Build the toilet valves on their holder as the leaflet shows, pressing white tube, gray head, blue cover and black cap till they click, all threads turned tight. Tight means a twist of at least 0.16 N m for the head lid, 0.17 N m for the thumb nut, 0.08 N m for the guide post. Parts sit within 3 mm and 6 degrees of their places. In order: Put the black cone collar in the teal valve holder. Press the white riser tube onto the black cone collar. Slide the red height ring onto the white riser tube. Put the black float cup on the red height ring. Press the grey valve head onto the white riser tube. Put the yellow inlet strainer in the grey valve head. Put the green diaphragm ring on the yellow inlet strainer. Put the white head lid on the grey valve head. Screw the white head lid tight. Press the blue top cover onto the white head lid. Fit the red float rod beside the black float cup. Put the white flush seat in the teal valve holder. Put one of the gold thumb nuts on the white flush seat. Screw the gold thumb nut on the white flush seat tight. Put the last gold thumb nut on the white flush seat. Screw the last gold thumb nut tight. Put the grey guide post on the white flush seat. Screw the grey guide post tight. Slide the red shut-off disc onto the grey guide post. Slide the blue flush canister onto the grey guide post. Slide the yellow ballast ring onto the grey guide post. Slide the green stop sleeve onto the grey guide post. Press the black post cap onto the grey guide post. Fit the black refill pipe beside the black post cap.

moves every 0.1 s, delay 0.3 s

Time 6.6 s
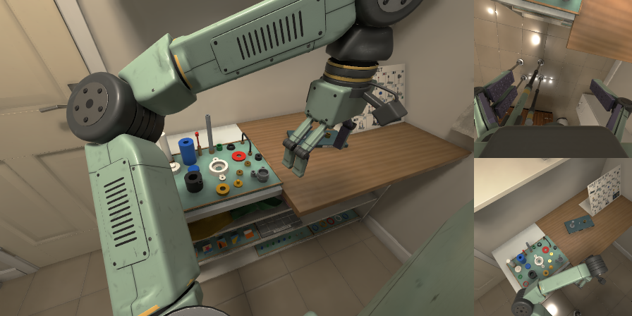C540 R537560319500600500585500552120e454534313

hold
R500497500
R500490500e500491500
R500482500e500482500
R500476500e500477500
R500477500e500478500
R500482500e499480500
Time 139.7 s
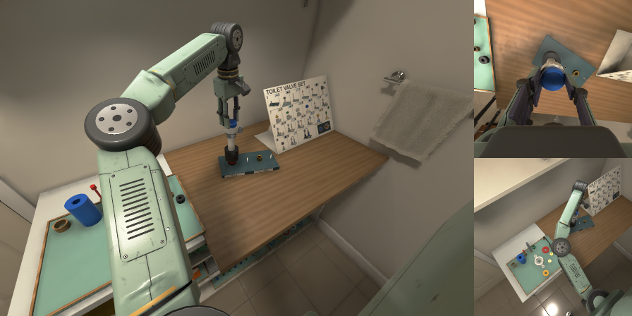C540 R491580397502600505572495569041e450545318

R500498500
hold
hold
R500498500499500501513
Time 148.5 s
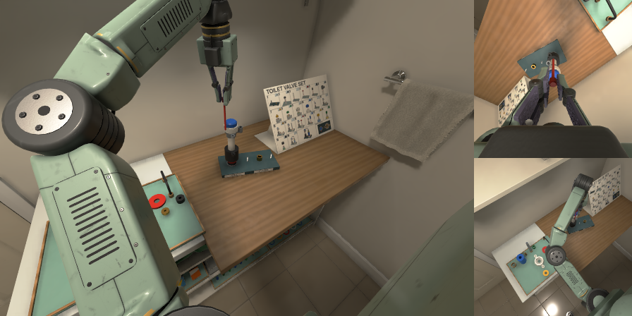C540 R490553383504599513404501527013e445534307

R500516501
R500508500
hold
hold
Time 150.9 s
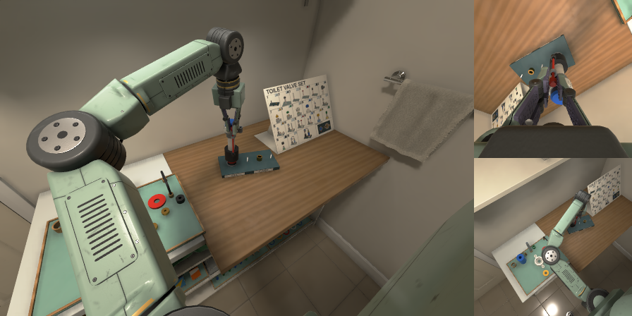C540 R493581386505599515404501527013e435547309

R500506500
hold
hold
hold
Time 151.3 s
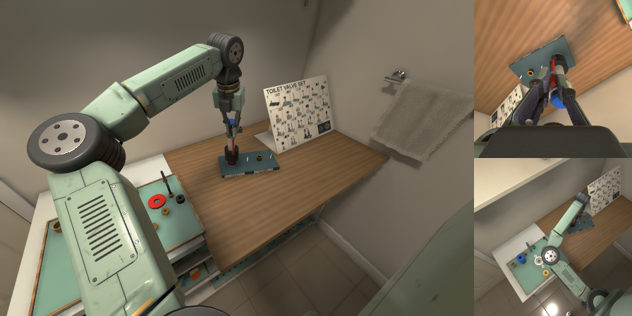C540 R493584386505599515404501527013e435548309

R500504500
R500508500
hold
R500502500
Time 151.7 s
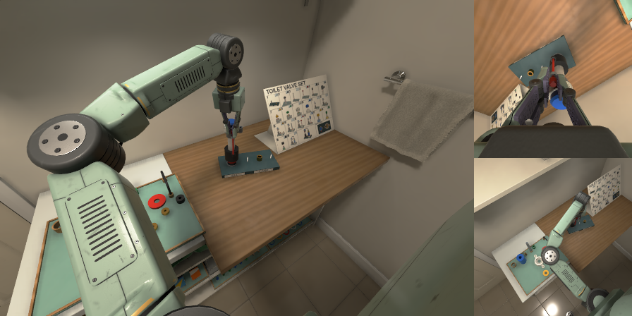C540 R493585386505599515404501527013e434548309

R500500500
hold
R500500501500500500540
R500500500500500500540
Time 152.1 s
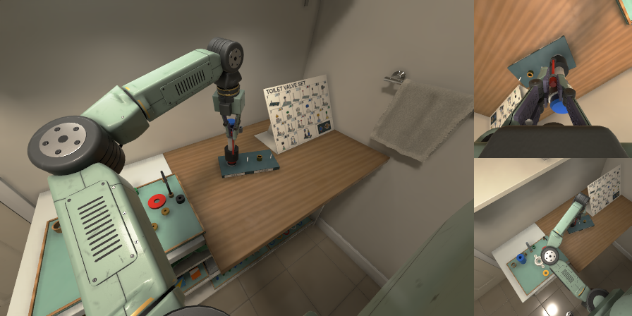C540 R493586386505599515404501527013e434549309

R500499500500500500540
R500499500500500500540
R500499500500500500540
R500500500500500500540
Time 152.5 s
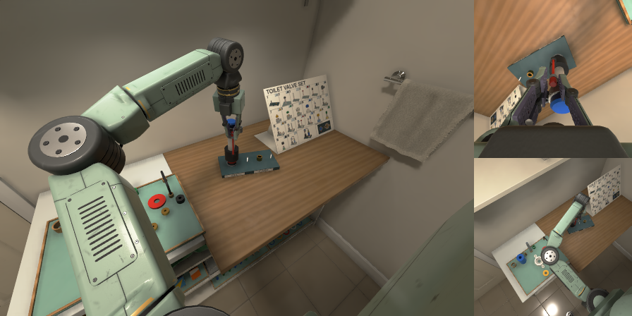C540 R493586386505599515404501527027e434549309

R500500500500500500540
R500500500500500500540
R500500500500500500533
hold
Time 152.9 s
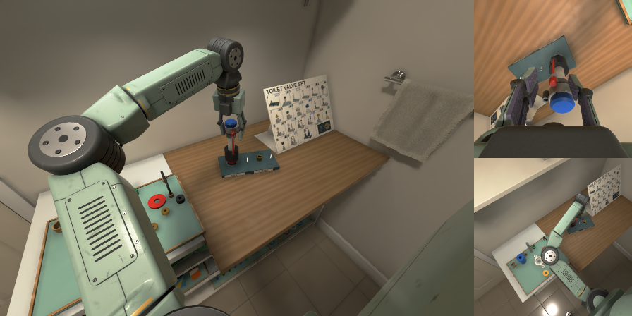C540 R493586386505599515404501527062e434549309

hold
hold
hold
hold
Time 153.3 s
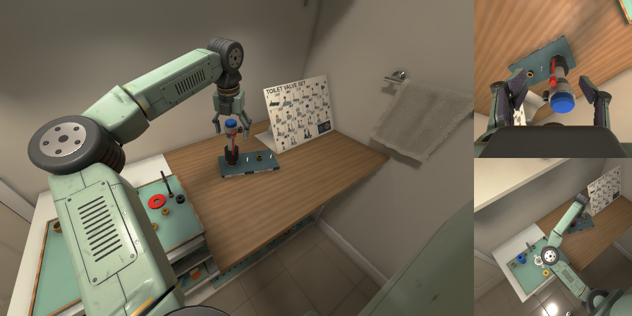C540 R493586386505599515404501527096e434549309

R500498500
R499493500
R497488498
R489490492500499500500
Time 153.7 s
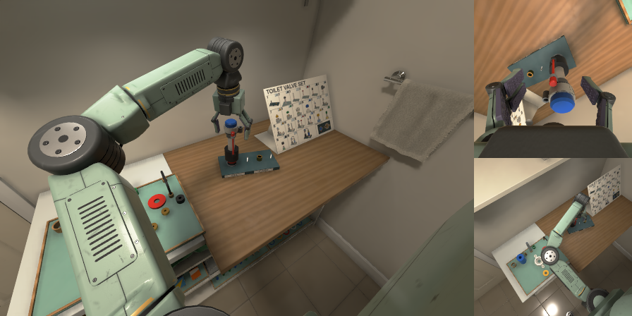C540 R493586386505599515404501527095e434549309

R479496485
R469505477499498501500
R463513473498497501500
R461517471497497500500
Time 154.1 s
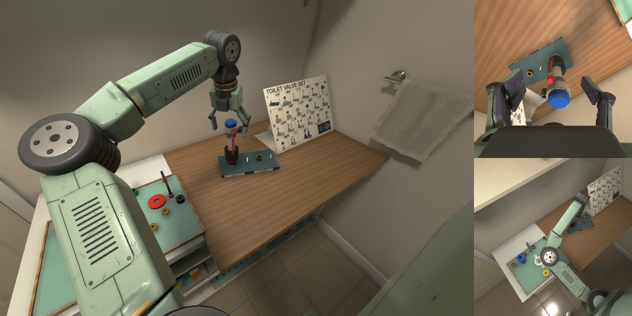C540 R488582383505599516404500526095e431547305

R459519470497497500500
R459519471497496501500e472514468
R459520470497496501500
R460519471497496501500
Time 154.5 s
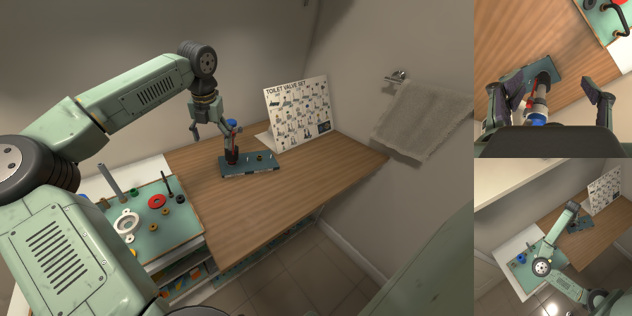C540 R473588371504599513403500522095e418550293

R460519471496496501500
R459519471496495500500
R460519471497495500500
R461519471497496501500
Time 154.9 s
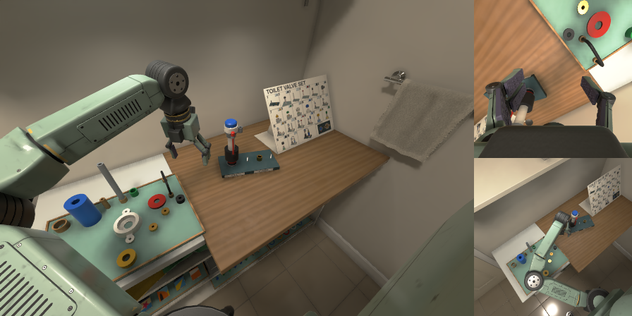C540 R456597359501600510401500516095e408556278

R461519471497496501500
R460519471497496501500
R459520470497496500500
R459519470497496500500
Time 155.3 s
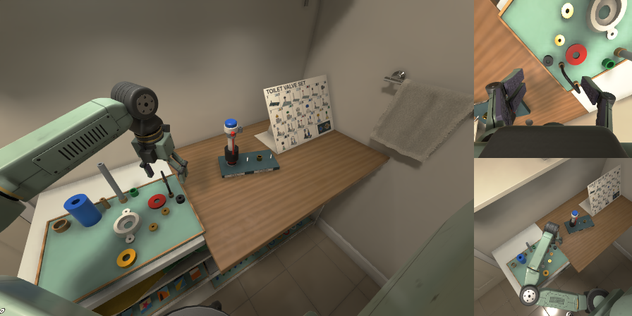C540 R439605346501600506401500510095e402561262

R461519472497497500500
R463521473497497501500e497515470
R467521476
R476519483499498500500
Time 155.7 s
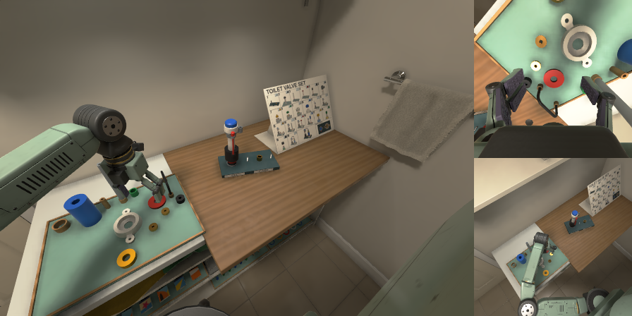C540 R422613334501600502400500505095e399566247

R486516490
R494510495
hold
hold
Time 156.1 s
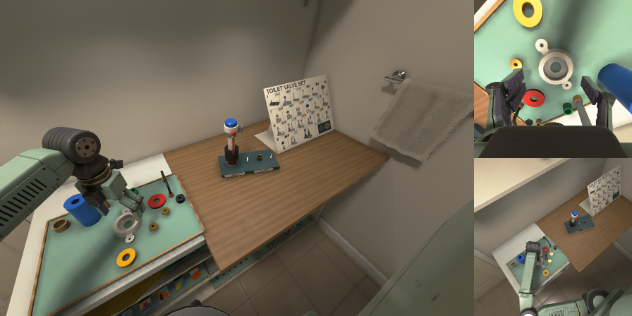C540 R412620327501600501400501502095e398572238

hold
R500505501500500501500
R500512500
R501517500
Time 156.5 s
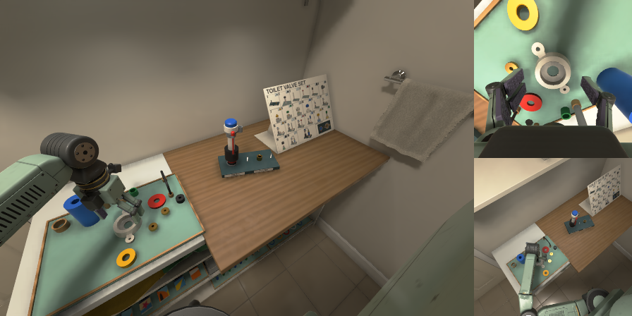C540 R411621326500600500400500502095e398572237

R501519500
R500516500
R500511500
R500507500
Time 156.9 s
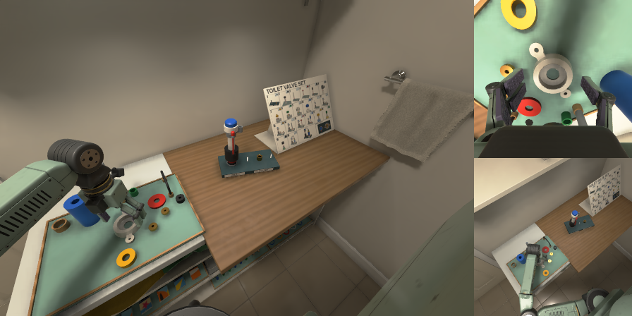C540 R411628326500600500400500502095e398575237

hold
hold
hold
R500499500500500500471
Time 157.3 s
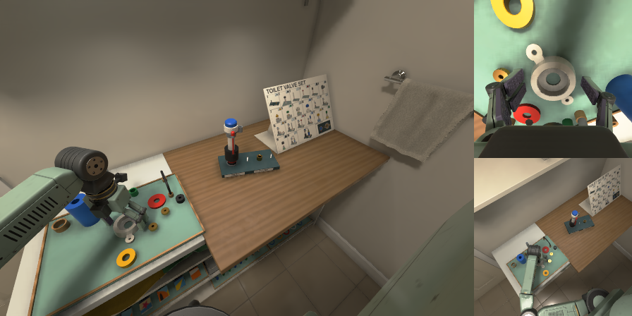C540 R411631326500600500400500502095e398576237

hold
hold
hold
hold
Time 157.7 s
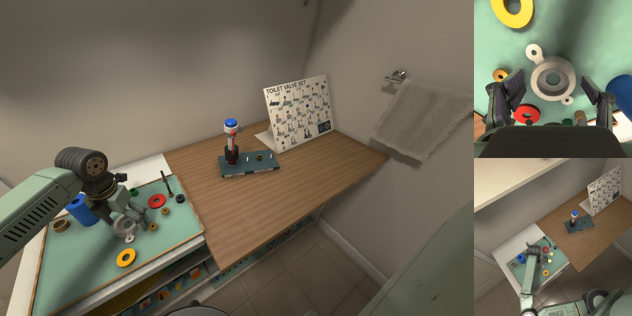C540 R411631326500600500400500502092e398576237

hold
hold
hold
hold
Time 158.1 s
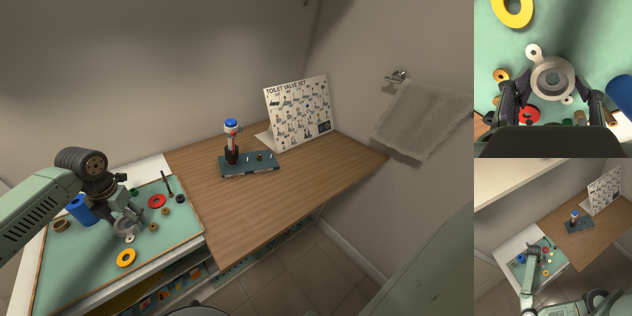C540 R411631326500600500400500502075e398576237

hold
R500495500
R500486500
R505476503
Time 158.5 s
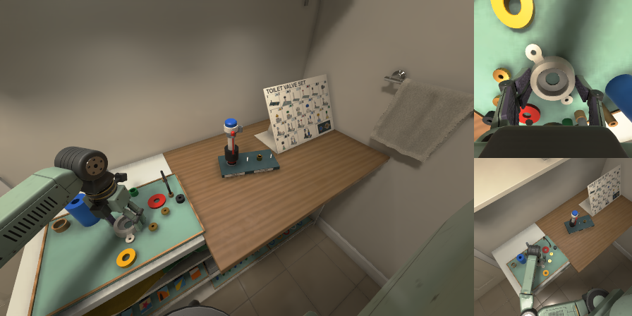C540 R411631326500600500400500502075e398576237

R513468508499498500500
R525467515499495500500
R538473519500492500500
R548480520500490500500
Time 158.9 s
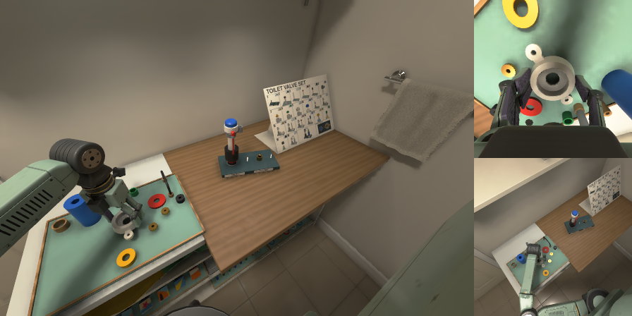C540 R414622327500600500400500501075e398571239

R552484518500489500500e504486534
R554487516500487500500
R554489513500486500500
R555489512500485500500
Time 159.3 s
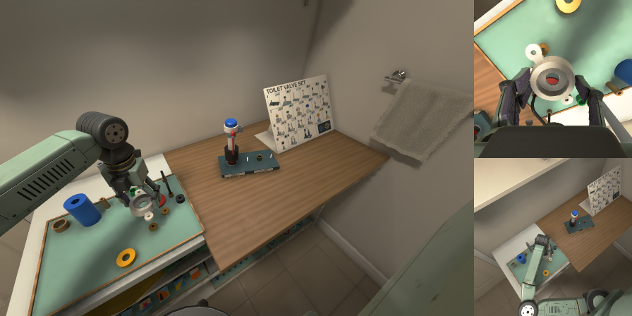C540 R432612335499600500401499487075e400564252

R554491511501485499500
R555492511501484499500
R554493511500484499500
R555495513500483499500
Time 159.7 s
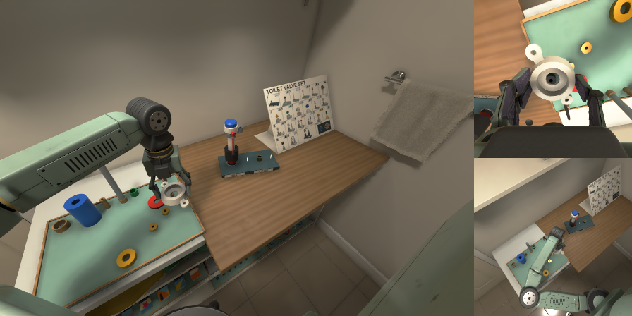C540 R455608341499600500406499467075e404556267

R555496514500482499500e522495543
R554497516501482500500e524503547
R553497519501482500500e529498545
R551497524500482500500e532501545
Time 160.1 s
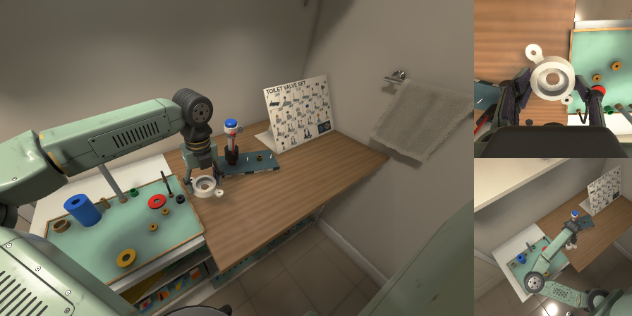C540 R478606346499600499417499445075e413550283

R548497527500482499500e535507545
R545498533501483499500e537504540
R541497538501484500500e541498535
R536496542501485500500e542497531
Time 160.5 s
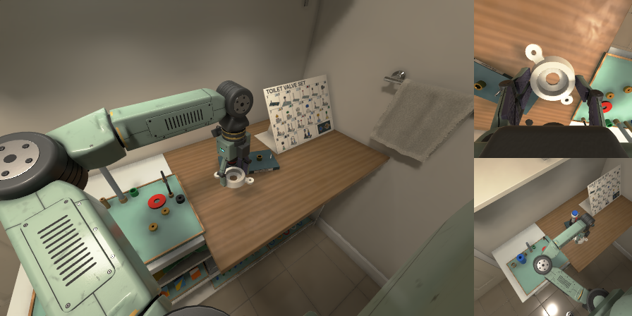C540 R499605355499600499434499425075e427551303

R529497546501486500500e541500528
R524498552501488500500
R519498555501490500500
R513502555502491500500
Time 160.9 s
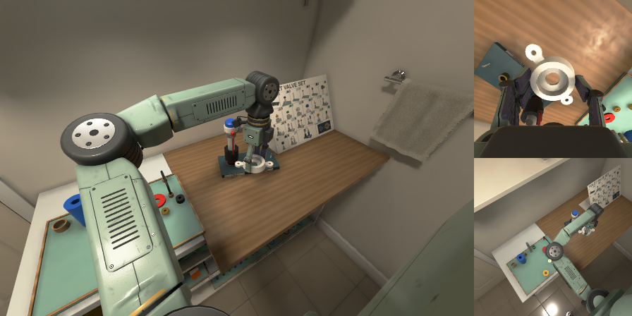C540 R515604372499600499452498412075e445551317

R508509555502493500500
R504520545502495500500
R501531530
R499535516
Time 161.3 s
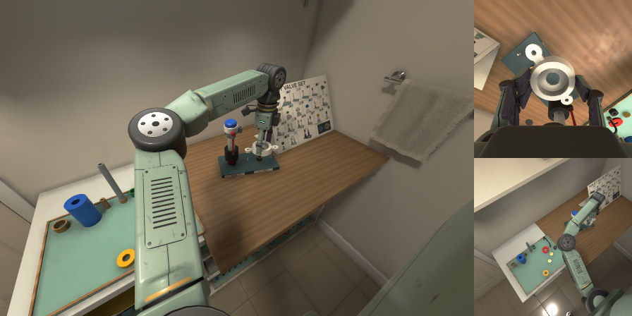C540 R522605395499600498464498407075e464555327

R497530507501500500500
R498520502
R499509500
R499502500
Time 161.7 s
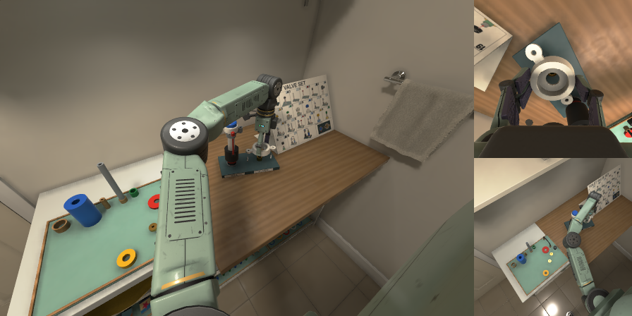C540 R522618403499600500466499406075e469562331

hold
hold
hold
R500502500
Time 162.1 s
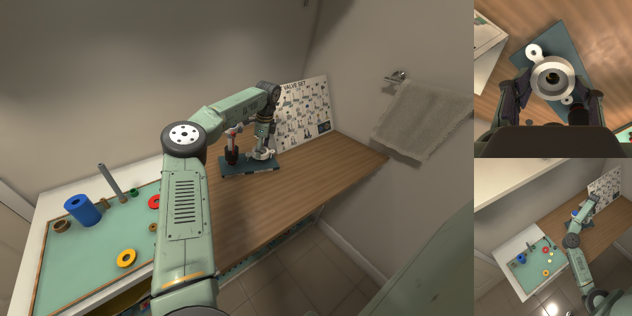C540 R522620403499600500466500406075e469563331

R499505500
R499508500
R500508500
R500505500
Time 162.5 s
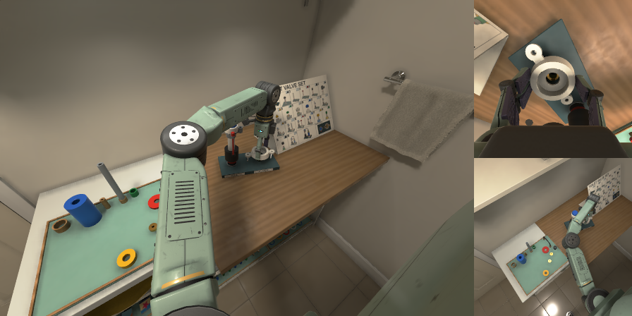C540 R522621403499600500466500406075e468563331

hold
hold
hold
R500505500
